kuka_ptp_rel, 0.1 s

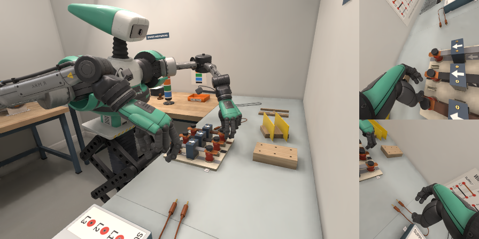R joints 117 92 -93 122 90 -66 11, 463 -325 989, -1 0 -100, 94 35 -1, 32, tips 15 23 124, 24 71 125, 7 71 126, -10 40 66, -22 39 59. L joints 103 51 -100 111 81 -48 13, 506 80 869, -3 4 -100, -64 77 5, 25, tips 11 -31 122, 24 -71 125, 7 -71 125, -10 -40 66, -22 -39 59. Torso joints 200. Base. Camera 701 -630 1216, -47 81 -36, 88 48 -6

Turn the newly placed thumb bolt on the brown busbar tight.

R: PTP_REL {A1 -0.03, A2 -0.11, A3 -0.03, A4 -0.09, A5 -0.02, A6 0.02, A7 0.02}
R: GRIP(32.4)
L: PTP_REL {A1 0.34, A2 1.06, A3 -0.37, A4 1.15, A5 -0.10, A6 0.06, A7 0.12}
L: GRIP(28.8)
L: SET_thumb({thumb_x 1.8, thumb_y 2.1, thumb_z 0.6})
